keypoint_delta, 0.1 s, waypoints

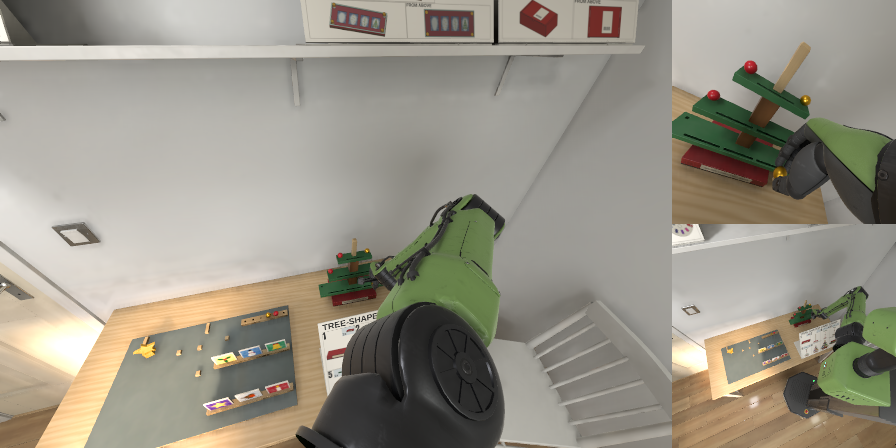R 148 720 532, 1 100 4, 4 -4 100, 13, tips 15 33 125, 23 61 125, 7 61 126, -10 44 56. Base. Head -60 39. Camera 902, 0 63 78, 100 0 0

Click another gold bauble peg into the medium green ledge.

R544490546512500520512500496t500514496i499493498m499494498r500500500 B500500499 E500500
